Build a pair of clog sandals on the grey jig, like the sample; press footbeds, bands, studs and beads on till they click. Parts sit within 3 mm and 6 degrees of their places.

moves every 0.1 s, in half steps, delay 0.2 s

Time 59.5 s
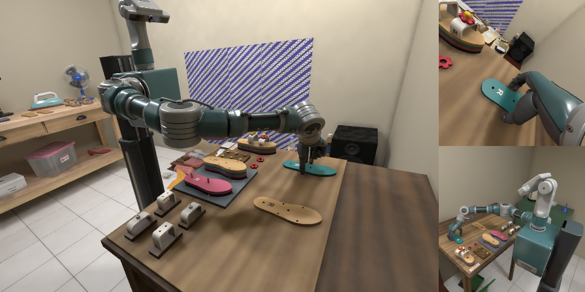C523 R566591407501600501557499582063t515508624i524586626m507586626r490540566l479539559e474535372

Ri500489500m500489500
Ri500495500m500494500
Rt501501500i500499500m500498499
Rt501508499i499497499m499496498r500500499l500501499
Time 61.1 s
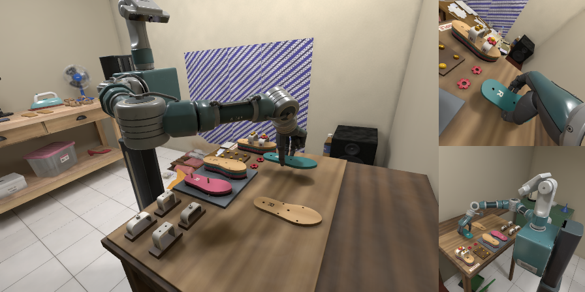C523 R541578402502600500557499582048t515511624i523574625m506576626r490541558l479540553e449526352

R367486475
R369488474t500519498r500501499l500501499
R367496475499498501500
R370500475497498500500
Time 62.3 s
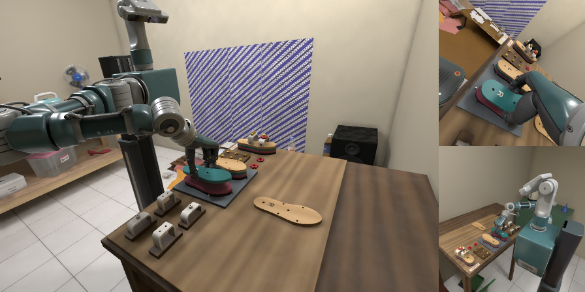C523 R481578390503600499556499583048t514511624i523574625m506576626r490542556l478542551e391526346

R500500500499502499500
R499502499499504499500
R497508500
R497510503
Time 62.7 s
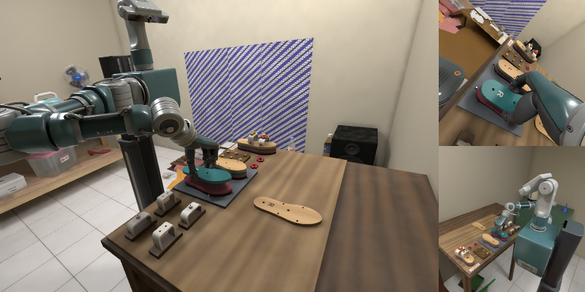C523 R481579390504600499557499582048t514511624i523574625m506576626r490542556l478542551e390526346

R500514503
R500514503
hold
hold
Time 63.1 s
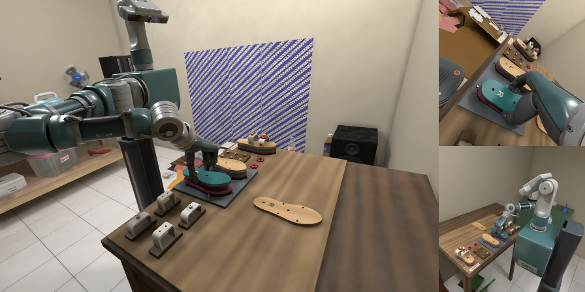C523 R481581390503600499558499582048t513511624i523574625m506576626r490542556l478542551e390526346

hold
hold
R499508501t503524496i499489498m500488497r500501500
R499518501t502523496m500489497
R499516501t501508499i500496499m500496499r499500500
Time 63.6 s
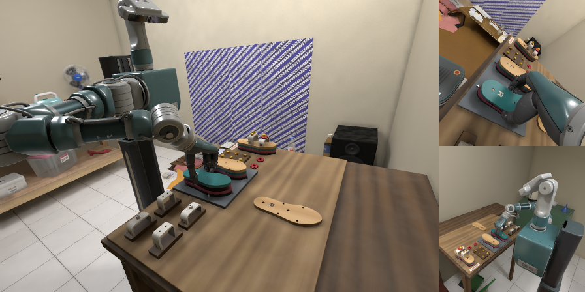C523 R481582390504600499558499582048t513511624i523574625m506576626r490542556l478542551e390526346

R500508503t500499500i500501500m499500500r500499500
Rt500498500i500501500m500501500
R499498504
R500482503m500501500
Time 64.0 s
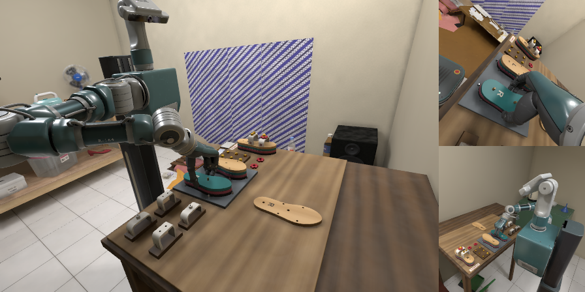C523 R481585390503600499558499582051t513510624i524575625m506577626r490542556l478542551e391527346

R506468497t500496500i500504500m500504500
R529462483t501495500i500511500m500509500r500500503l500498504e521488492
R558466467501500501500t501497500i500510500r500499504l500499503
R584476450t501501500r500499507l501498505
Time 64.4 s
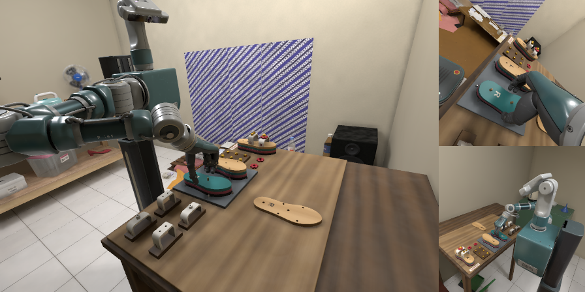C523 R483580388504600499558499582060t514506624i524580625m506582626r490542557l478541552e392526346

R601486441501500501500l501500503
R607496435501498501500r500500504l500500503
R608500434r500500502l500500502e602502499
R607508435r500500502e604500506
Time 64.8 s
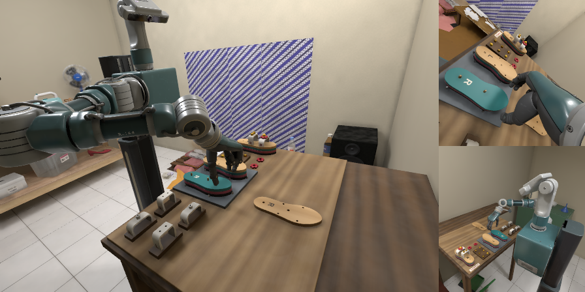C523 R503576376502600500557499582064t515507624i524586625m506586626r490541564l478540557e410526343

R604514438499500501500l500500501
R591522446500500503500l500500501
R575526455
R548528468
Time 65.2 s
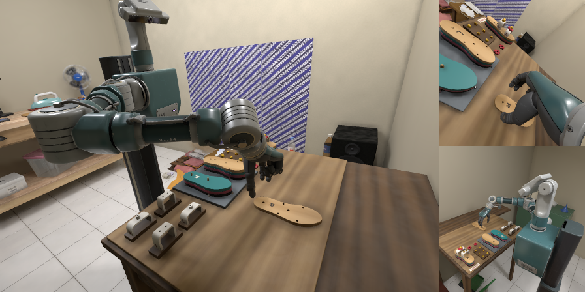C523 R522579364501600501557499582064t515507624i524586625m506586626r490541566l478540558e427526345

R526524483499500499500
R511516494l501499501
hold
hold
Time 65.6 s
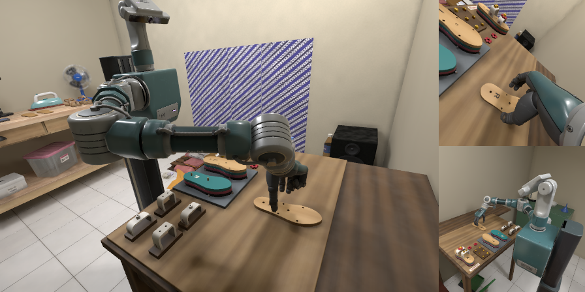C523 R532584358500600501556499583064t515507624i524586625m506586626r490541566l478540559e440530348

hold
hold
R500514503
R502528504
R502532504
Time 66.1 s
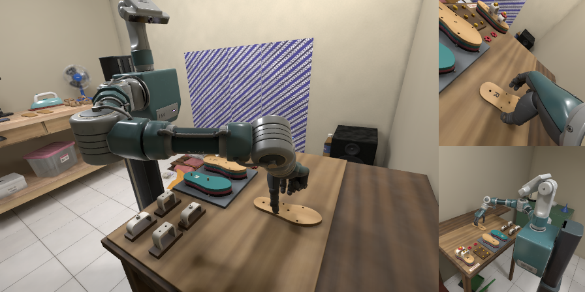C523 R532584358501600501557499582064t515507624i524586625m506586626r490541566l479539560e441530348

R500522503
R499520501e506502503
R499518501t500504500i500497500m500497499e509502503
R500512503t500509500i500492500m500491499e506504503
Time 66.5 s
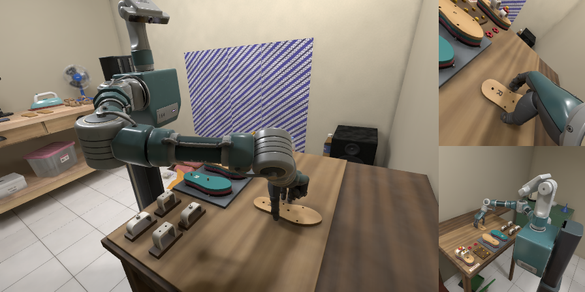C523 R532590358501600501556499583064t515507624i524586625m506586626r490541566l479539560e441533349

R497510503t500513500i500488500m500488500e503512503
Ri500489500m500489500e504508501
Rt500512500i500495500m500495500
R499512504t500499500i500495500m500501500
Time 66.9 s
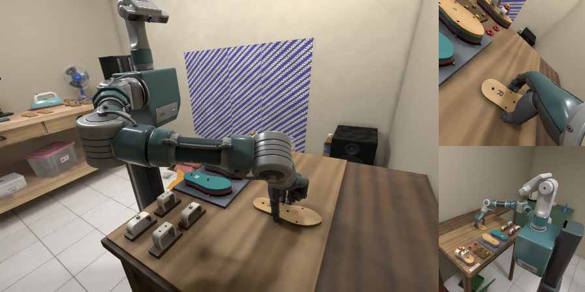C523 R532591357501600500557499582053t515510624i524579626m506577625r490541566l479539560e442533349

Rt500507499i500497499m500497499l500500499
Rt501514499i499494499m500493498r500500497l500500498
R497508503t501520498i499492499m500491498l501500497
R497496503r500500497
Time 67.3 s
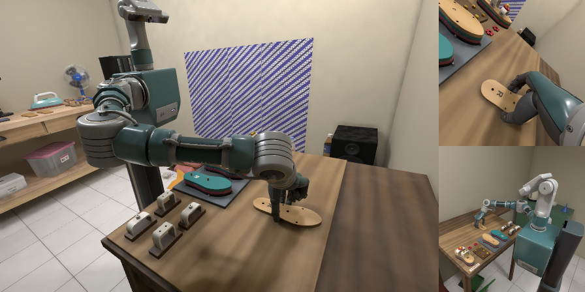C523 R533592358501600500557499582051t515509624i524575625m506575625r490540565l479539559e442533349

R495480506t501521498i499492499m500492498r500500497l501501497
R478458515i499491499m499490498r500500497
R457440529r500500497l500500498
R428440545r500500497l500500498
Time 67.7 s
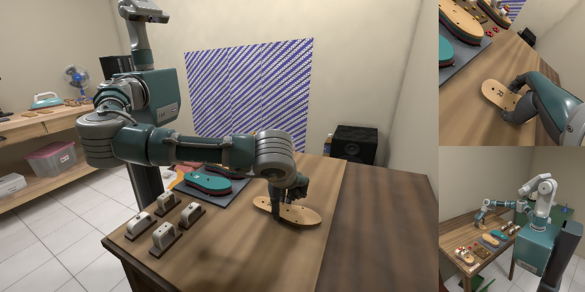C523 R532590358500600500557499583048t515511624i523574625m507575625r490540562l479539556e442532349

R406448560499500499500e407474477
R392460569499500499500m500490497r500501497l500501498e392478481
R388470574499500499500e391484489
R384480575e391492497
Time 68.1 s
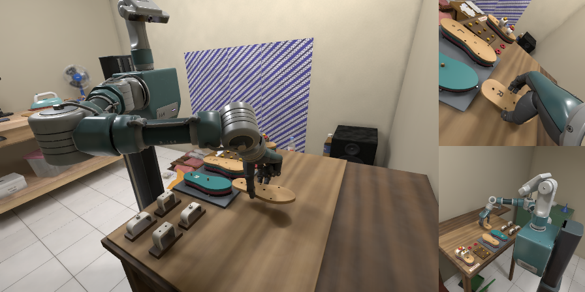C523 R514578369502600500557499582048t515511624i523574626m506575626r490541558l479540553e421526344

R385486574500500500500t500519498i500492498r499501499l500501499e395494504
R396496568499500499500
R413506559
R439516542r500502499l500501499
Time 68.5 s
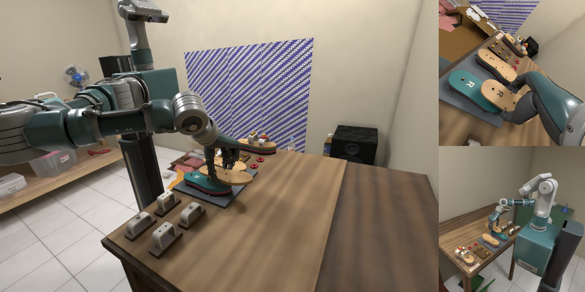C523 R493575382503600499557499582048t515511624i524574625m506575626r490542557l478541552e404524344

R464520524
R483514512
R495506506
hold
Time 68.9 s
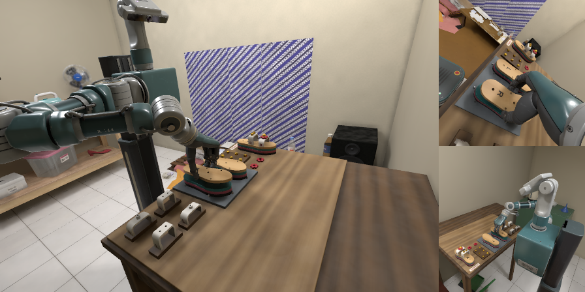C523 R482578389503600499557499582048t515511624i524573625m506575626r490543556l478542551e392525346

hold
R497502503500498497500
R496504502
R496508502500500497500
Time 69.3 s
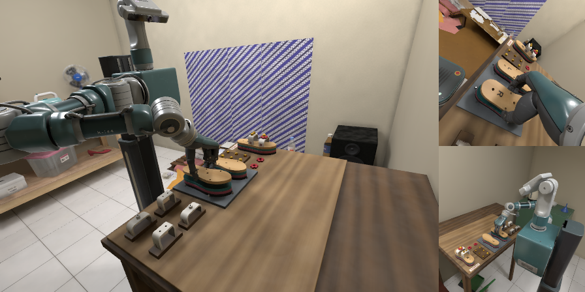C523 R482578390504600499556499583048t515511624i524573625m506575626r490543556l478542551e391525346

R497510503
R499514504
R500512503
R500508503
